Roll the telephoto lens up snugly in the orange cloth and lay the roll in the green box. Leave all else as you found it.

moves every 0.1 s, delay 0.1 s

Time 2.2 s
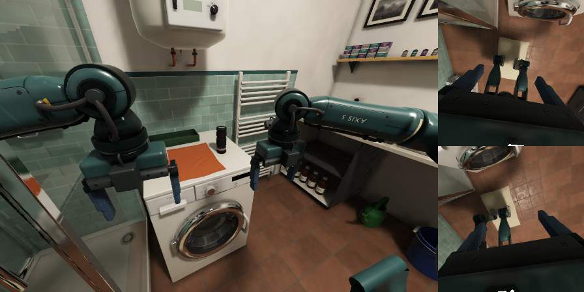C528 R538571324500600500595500531110e607528298 L464561295501600500595499531110e396518265

hold
B500499500
B501496501
B502491503
B503486505
B504482506
B505479507
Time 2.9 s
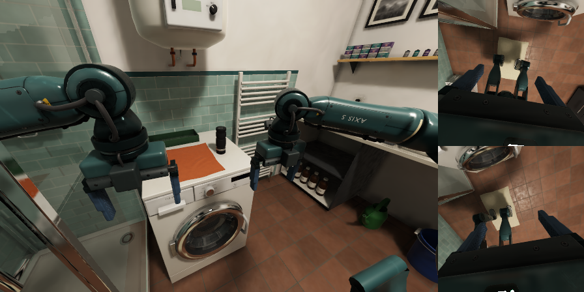C528 R538571324500600500595500531110e607528298 L464561295501600500595499531110e396518265

B506475508
B506472509
B507469510
B508467510
B509465511
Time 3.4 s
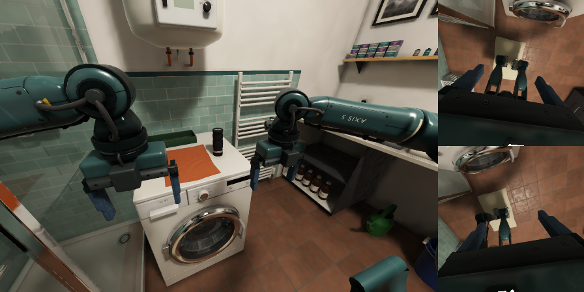C528 R538571324500600500595500531110e607528298 L464561295501600500595499531110e396518265

B509463512
B509461513
B509461512
B509461512
B508462512
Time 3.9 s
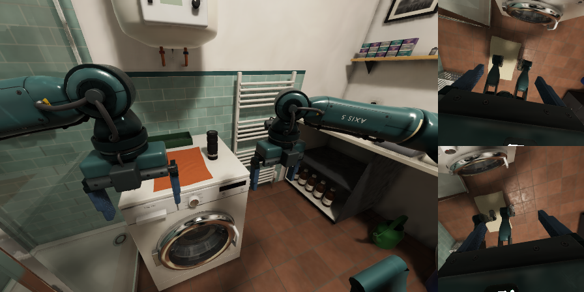C528 R538571324500600500595500531110e607528298 L464561295501600500595499531110e396518265

B508463512
B508465512
B508466511
B508469510
B507472509
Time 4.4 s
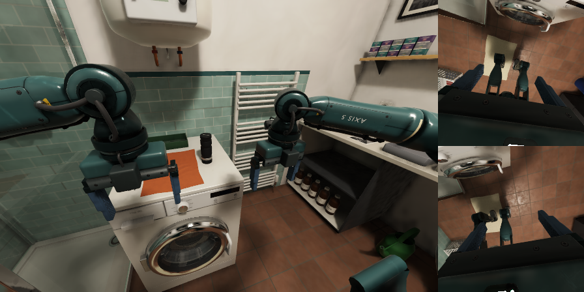C528 R538571324500600500595500531110e607528298 L464561295501600500595499531110e396518265

B506475508
B505478507
B504482506
B503487504
B502491503
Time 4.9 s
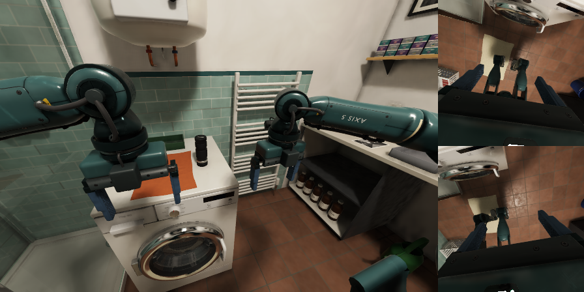C528 R538571324500600500595500531110e607528298 L464561295501600500595499531110e396518265

hold
B504499500
B514499500
B528498500
B541498500
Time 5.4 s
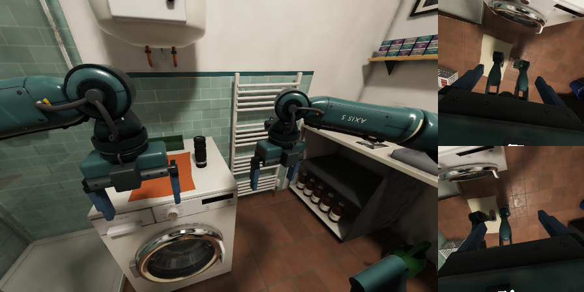C528 R538570324500600500595500531110e607528299 L464561295501600500595499531110e396518266

B552497500
B560497500
B563496500
B562497500
B558497500
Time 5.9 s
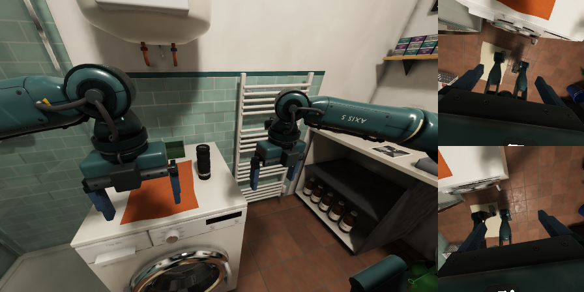C528 R538571324500600500595500531110e607528298 L464561295501600500595499531110e396518265

B551497500
B540498500
B528499500
B514499500
hold
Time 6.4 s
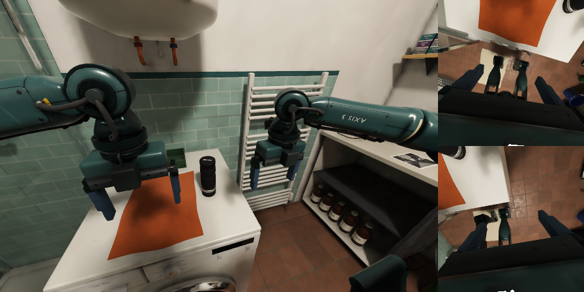C528 R538571323500600500595500531110e607528298 L464561295501600500595499531110e396518264

hold
hold
hold
hold
hold
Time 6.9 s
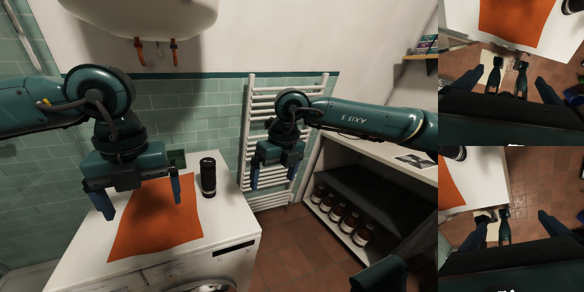C528 R538571324500600500595500531110e607528298 L464561295501600500595499531110e396518265

hold
R500503500 L500503500
R500509500e500509500 L500509500e500509500
R500517500e500518500 L500517500e500518500
R500524500e500523500 L500524500e500524500
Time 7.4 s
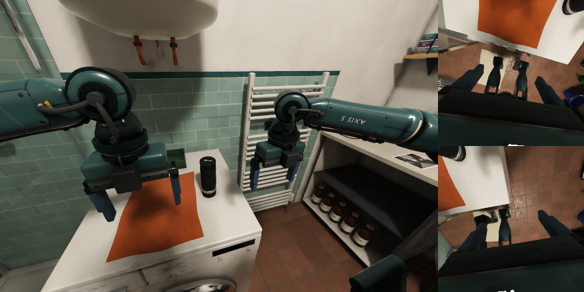C528 R538571324500600500595500531110e607527298 L464562295501600500595499531110e396517265

R500527500e500524500 L500527500e499525501
R500525500e500523500 L500525500e499523500
R500522500e500522500 L500522500e500521500
R500520500e500520500 L500520500e500520500
R500519500e500519500 L500519500e500520500
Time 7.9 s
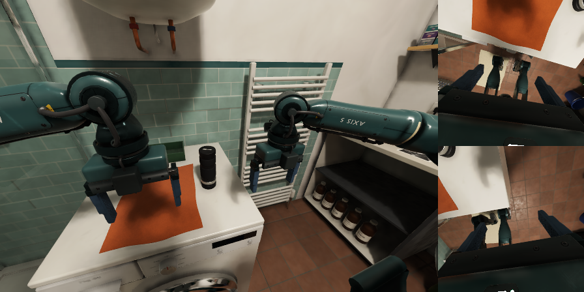C528 R538572324500600500595500531110e607527298 L464563295501600500595499531110e396518265

R500519500e500520500 L500519500e500520500
R500516500e500519500 L500516500e501518499
R500510500e499514500 L500509500e501512499
hold
L500500500
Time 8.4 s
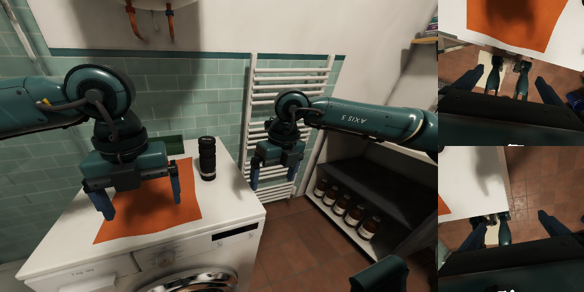C528 R538570324500600500595500531110e607527298 L464561295501600500595499531110e396518265

R500500500
hold
R500501500500500500460 L500501500500500500484
R498500499500501500460 L499500502499498499500
R496500498499503500460 L498499506498496496500
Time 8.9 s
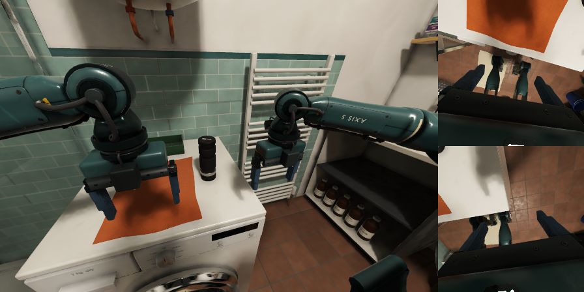C528 R538571324500600500595500530100e607528298 L464561295501600500595499531102e396518265

R491501497498505500460 L496497512496491492500
R487502496497507500460 L494495518494486489500
R484501495497509500460 L492493522493483487500
R482501494497510500468 L492492524492482485500
R481501494497511501500 L492491526492482484500
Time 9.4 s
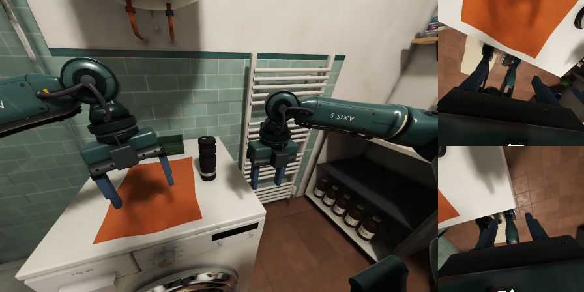C528 R532571322500600496598501519055e603526301 L461559303519598492585487552094e393522264

R481502494496511501500 L492492527491481484500
R482502493496511500500 L493492527491481485500
R482501493496510500500 L493492527492481485500
R481501494497510501500e487493507 L497495528492481485500
R481501494497510501500 L502500530492481485500
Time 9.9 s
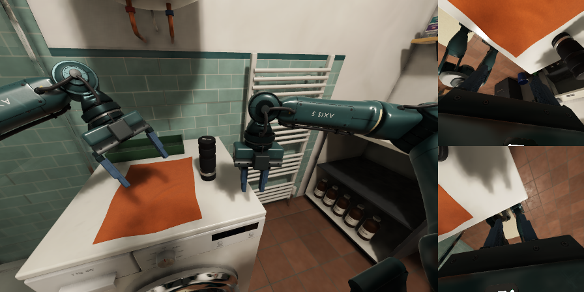C528 R522572318498599489600502499037e596524306 L457554318550586490556477580094e390529264

R482501494496511500500 L509507533492481485500
R482502494496511500500 L516514535492481484500
R481502494497510500500 L520517536492481484500
R481501494497510501500 L521518537492481485500e511520511
R481501494496511501500 L521518537492481485500e512520511
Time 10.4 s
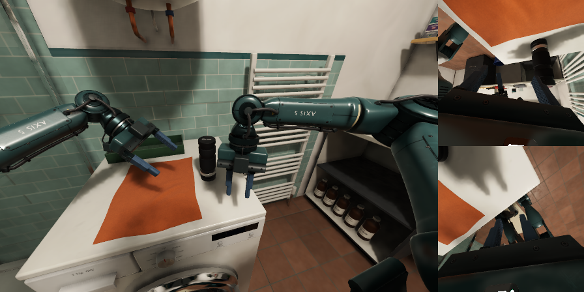C528 R512572315495599484598501480037e589522310 L464560336574567499518481596094e394538268

R481501494496511501500 L521518538492481485500e513520510
R482501494496510500500 L520518537492481485500
R483501494497510500500 L518517536493482485500
R486501495498508500500 L515514530494485488500
R489501496498505501500 L511509521496489492500
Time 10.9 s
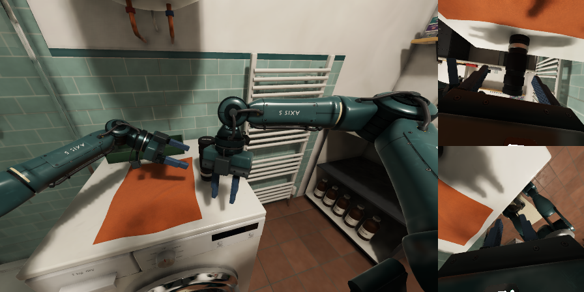C528 R503573312491597479592500461037e582521313 L474570355587547518482496598094e401549274

R494500498499503501500 L506504511498494495500
L502503504499497498500
L500501501
hold
hold
L502498498
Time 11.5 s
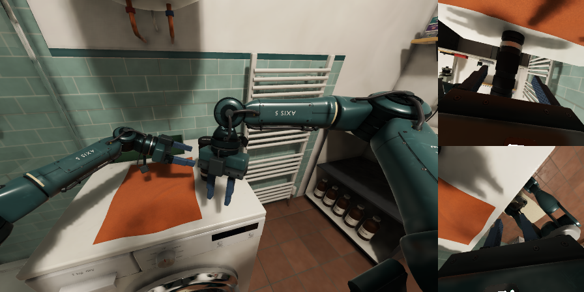C528 R500573311490597478591500458037e580521314 L476572360588542524474500597094e404553276

L504496494
L511499495
L522506500
L531513505500501500500
L533515508
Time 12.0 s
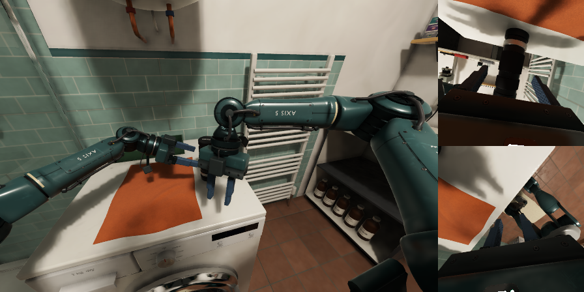C528 R500573311490597478591500458037e580521314 L481572358588542523474500597094e405553276

L527513507
L518509505500500500462
L509505502
hold
L501500500
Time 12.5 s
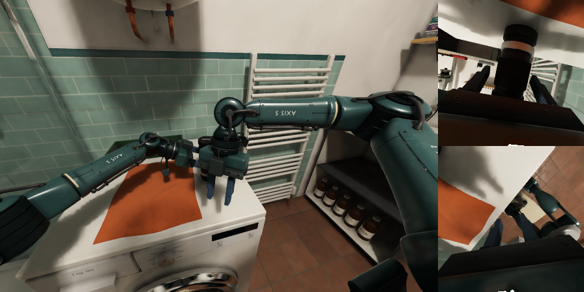C528 R500573311490597478591500458037e580521314 L493577361588542523475500597080e414555280

hold
hold
hold
L500500500501500500493
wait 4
L500492500500500503500
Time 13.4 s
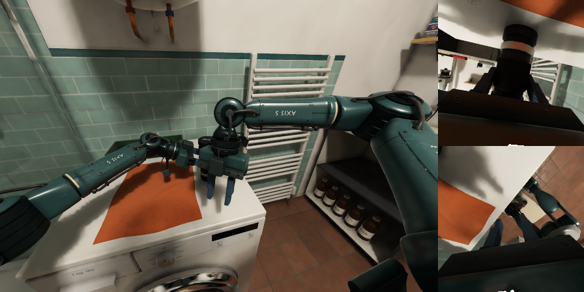C528 R500573311490597478591500458037e580521314 L493577361588542523475500597062e414556280

L499484500499499506500
L496475498497499511500
L491474496496500515500
L483480494495500519500
L476491491494500522500
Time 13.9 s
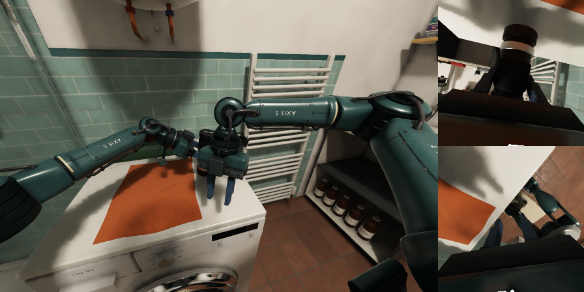C528 R500573311490597478591500458037e580521314 L491570360580556521474500597062e414544281

L470498489494500524500
L467501488494500524500
L464504487494500524500
L463507486494500524500
L464510486494500524500e506480498
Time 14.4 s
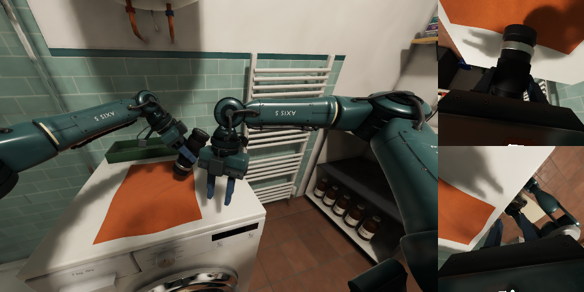C528 R500573311490597478591500458037e580521314 L476569355549586513475500597062e416528280

Re499497499 L465513487493500524500e508484498
R500500500 L465515487493500524500e509489500
L465517487494500525500e510491502
L470518489494501525500
L474520490494501525500
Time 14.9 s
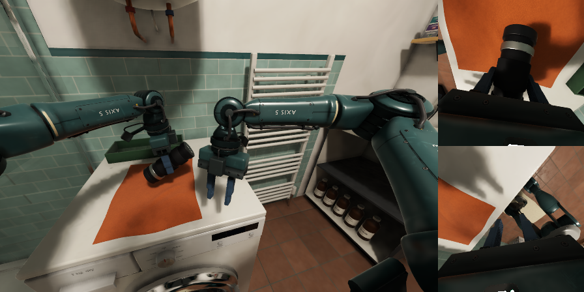C528 R500573311490597478591500458037e580520314 L457576348507600502474500597062e419521279

L478523492494500525500
L481524493494500524500
L486520495495500519500
L490513497496500514500
L495505498498500508500
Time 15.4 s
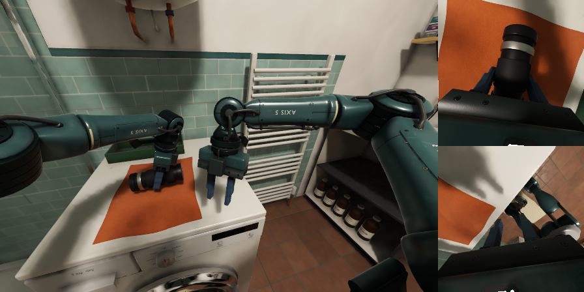C528 R500573311490597478591500458037e580520314 L446588344465593491475500597062e430523283

hold
hold
hold
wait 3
L501499499
hold
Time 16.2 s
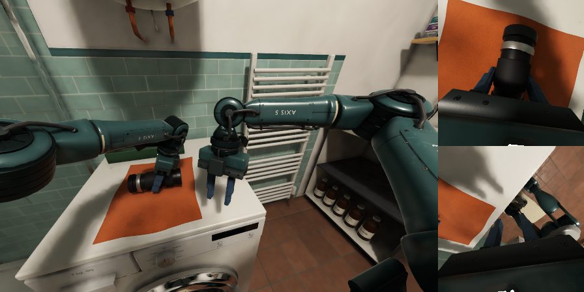C528 R500573311490597478591500458037e580520314 L444590343459590490475500597062e432525284

hold
L500498500
hold
L500500500
L500502500
L500504500
L501504500
L501504500
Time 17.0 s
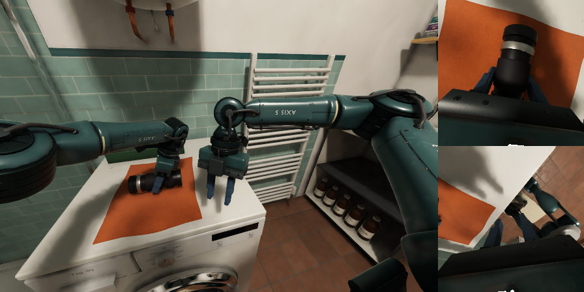C528 R500573311490597478591500458037e580520314 L444591343459590490475500597062e432525284

L500504500
L500498500
L501498499
hold
hold
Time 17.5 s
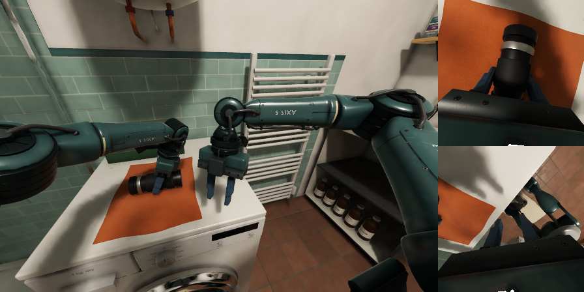C528 R500573311490597478591500458037e580520314 L444592343459591490475500597062e432526284

hold
hold
L500500500500500500522
hold
hold
hold
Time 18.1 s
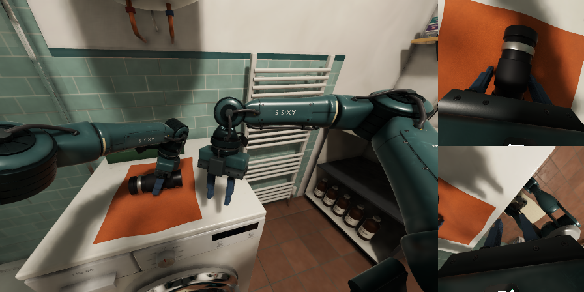C528 R500573311490597478591500458037e580520314 L444592343459591490475500597076e432526284

L501498500
L504490500
L508480500500501500500
L509468498500505500500
L505463493500510500500
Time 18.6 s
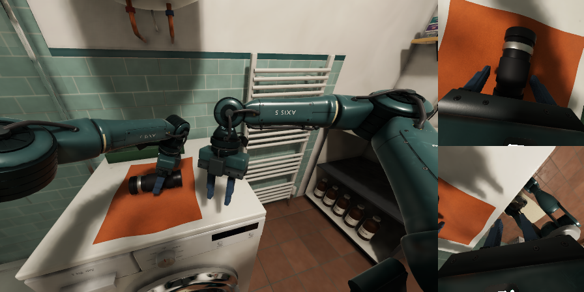C528 R500573311490597478591500458037e580520314 L446588343459591490476500597084e433524284

R498501500 L496468483500517500500
R494504501 L488481475499522500460
R488509503 L483492470499525500460
R483512505 L483500469500525500460
R481513505 L483503468500525500463
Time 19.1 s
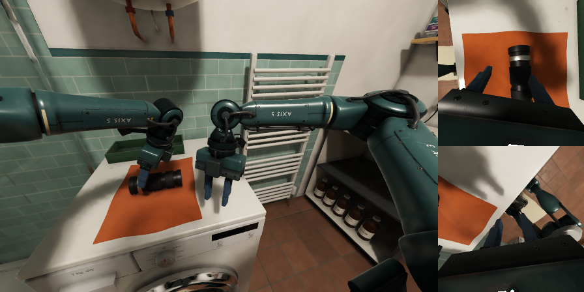C528 R498575312489597478591501458037e578521315 L443575334458590504508500600073e419510275

R480514505 L483505466499526500500
R480515505 L482510465499526500500e461494469
R479515505500499500500 L482516464499526500500
R479514506 L481520463499525500500
R481513505 L482522464499523500500
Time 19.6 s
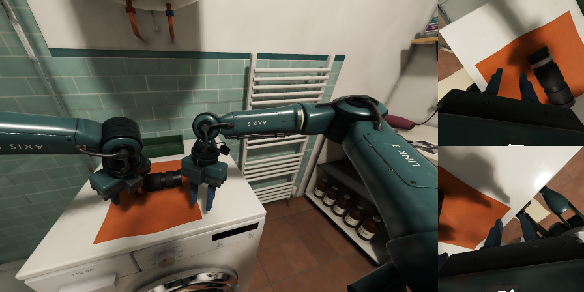C528 R487582315490597478591500459037e567523319 L434579316464590523553499585036e398506259

R486510504 L487518471499518500500
R491506502 L493512481499512500500
R496503501 L496505491
L499502497
L500500500500500500500
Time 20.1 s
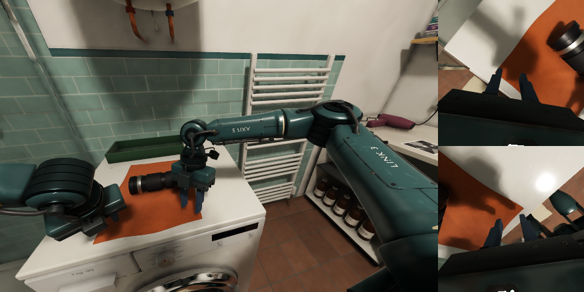C528 R481587316490597478591500459037e560526320 L428587303472591532575500566036e385511247

hold
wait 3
L499500501
hold
hold
hold
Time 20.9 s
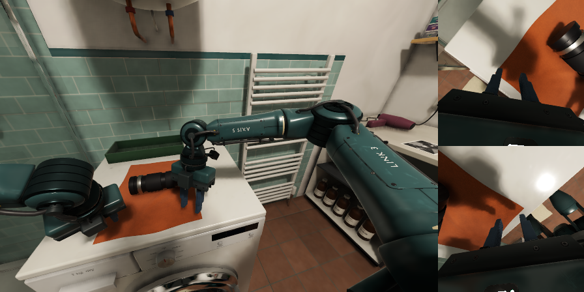C528 R481587316490597478591500459037e560526320 L428587303472591532575500566036e384511247

R501509499 L498509501
R502522497500499500500 L495522501
R502527496500498500500 L495526501
R500522497500498500500 L497521501
R500514498500498500500 L499513501
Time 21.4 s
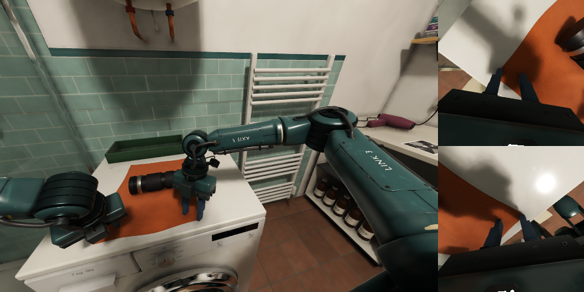C528 R481594316490597478592501460037e560529321 L426595304472591532575500566036e384514248

R500513498 L499510501
R501509500 L499509500
R501507500 L499507500
R501506501 L500506500
R501505501499500500494 L500505499499500499494
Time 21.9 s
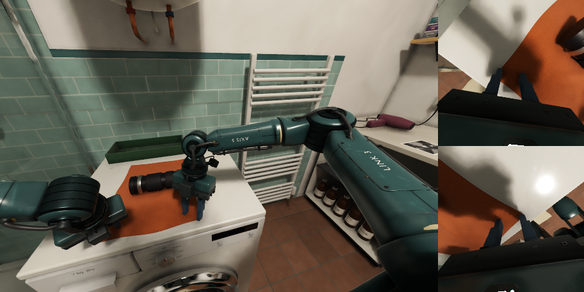C528 R481594316491597478592500462037e559530322 L426595304472590532575500566036e383515250

R500505501 L501505500
R498505502500500500494 L502505501499500500494
R497505502 L503504502499500500494
R496505502500500500494 L503504503499500499494
R496504502 L503505503499500499494
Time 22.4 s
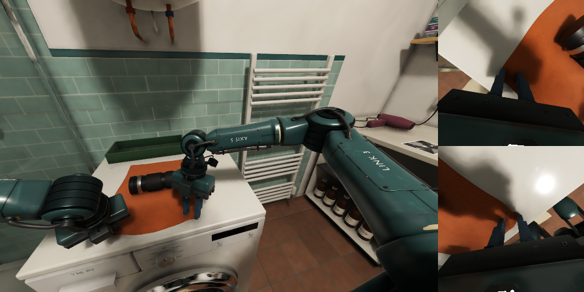C528 R480594316491597478592500462022e559530321 L427595305471590532575500566023e384515250

R496504502499500500494 L503504503499500499494
R496505502 L503504502499500500494
R496505502500500500495 L503505502500500500494
L502505502500500499495
R498505501500500500497
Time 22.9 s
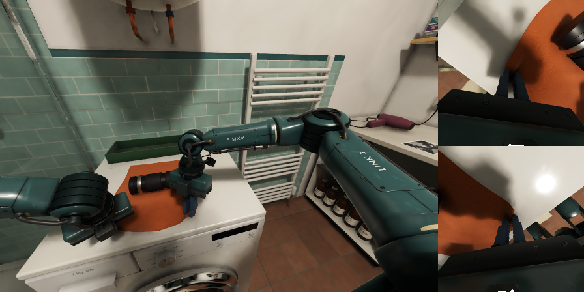C528 R478594317491597478592500462009e557530322 L429595306471590532575500566007e385515252

L500505500499500499497
R500505501499500499497
L500505500499500500497
R501505500
hold
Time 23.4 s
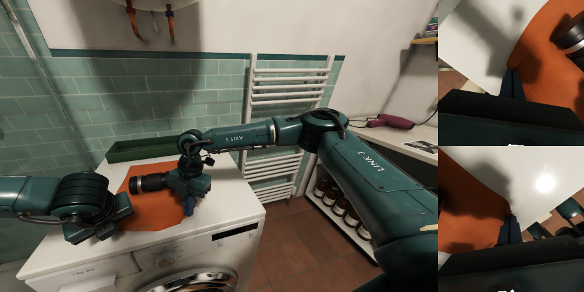C528 R478594317491597478592500462002e556530322 L429595306472590533575500566002e386515252

L499505499499500500504
R501501501500501500504 L499502500498499499500
R501495503500502500500 L498496502497498499500
R500487507500505500500 L498488506496495497500
R499478511499508499500 L498479510494490495500
